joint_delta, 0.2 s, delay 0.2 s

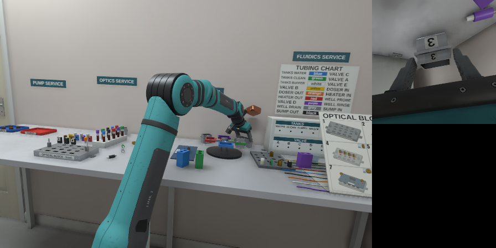R joints 43 19 84 -14 42 22, 706 -649 57, 33 -52 -79, 85 53 0, 67. Base. Camera -320 -126 312, 97 -15 -17, -14 -99 5

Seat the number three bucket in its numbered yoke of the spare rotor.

R500499489503512496485 B500500500
